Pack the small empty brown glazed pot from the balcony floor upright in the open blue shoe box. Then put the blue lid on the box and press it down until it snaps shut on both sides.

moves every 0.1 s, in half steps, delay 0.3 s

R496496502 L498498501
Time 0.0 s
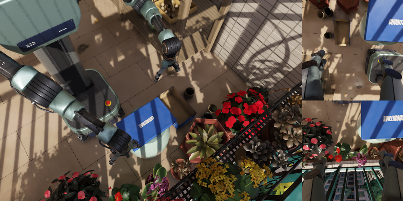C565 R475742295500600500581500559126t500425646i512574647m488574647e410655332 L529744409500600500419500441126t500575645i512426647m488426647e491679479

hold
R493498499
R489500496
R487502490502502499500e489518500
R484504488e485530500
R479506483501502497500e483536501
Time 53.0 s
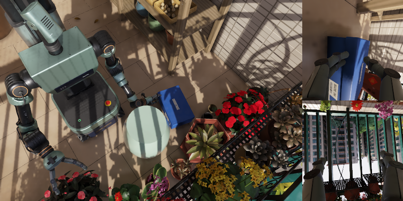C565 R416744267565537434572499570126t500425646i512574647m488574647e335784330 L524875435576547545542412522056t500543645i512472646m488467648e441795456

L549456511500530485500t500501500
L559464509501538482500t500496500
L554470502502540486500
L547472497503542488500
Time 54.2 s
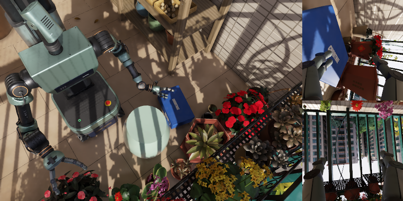C565 R416744267565537434572499570126t500425646i512574647m488574647e335784330 L545852431593533481531406491100t500559646i512443647m488442646e452780488

L526496480506540519500
L529496483508538523500
L528496490511534526500
L525496498516532526500
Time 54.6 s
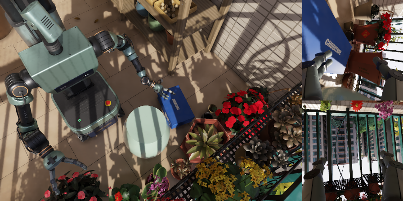C565 R416744267565537434572499570126t500425646i512574647m488574647e335784330 L548852426580542456535409476100t500559646i512443647m488442646e463772494

L523494503518530527500
L521496504520526526500
L520500496526526524500
L521506488529526522500
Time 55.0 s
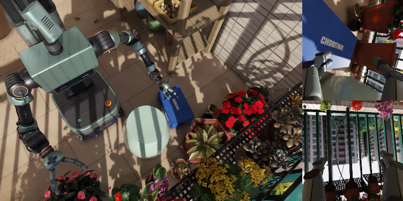C565 R416744267565537434572499570126t500425646i512574647m488574647e335784330 L553852424557560444542420458100t500559646i512443647m488442646e478761496

L520506487529524522500
L518506486531522521500
L516504491533520520500
L516502497537518519500
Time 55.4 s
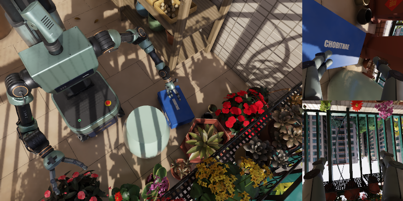C565 R416744267565537434572499570126t500425646i512574647m488574647e335784330 L557853423535579449545438435100t500559646i512443647m488442646e487760490

L514502498538516516500
L515502494540516515500
L511496491540512515500
L506490489538508516500
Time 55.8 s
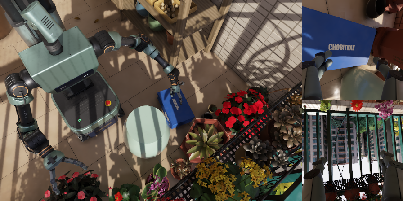C565 R416744267565537434572499570126t500425646i512574647m488574647e335784330 L561855422516593467541463417100t500559646i512443647m488442646e491766478

L500486491530506513500
L499486492522504510500
L498490496511502506500
L499494498
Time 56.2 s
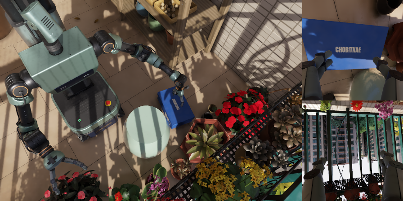C565 R416744267565537434572499570126t500425646i512574647m488574647e335784330 L562854420503600493536492407100t500559646i512443647m488442646e495772461

hold
hold
hold
hold
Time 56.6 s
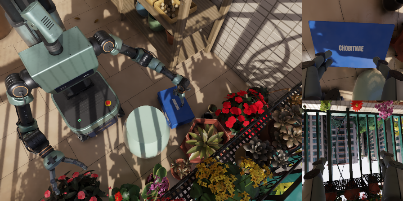C565 R416744267565537434572499570126t500425646i512574647m488574647e335784330 L562853420500600500535500406100t500559646i512443647m488442646e496772457

L498496501
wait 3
R498504501 L500502500
R498516501e501518502 L500514500e500518500
R498528501e502532499 L500526500e501532502
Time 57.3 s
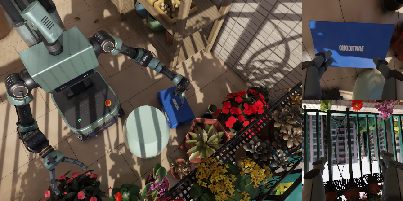C565 R416744267565537434572499570126t500425646i512574647m488574647e335784330 L562852420500600500535500406100t500559646i512443647m488442646e496772458

R500528500e503534497 L498530501e499534503
R498518501e502522499 L500518500e500524500
L500506500
L500498500
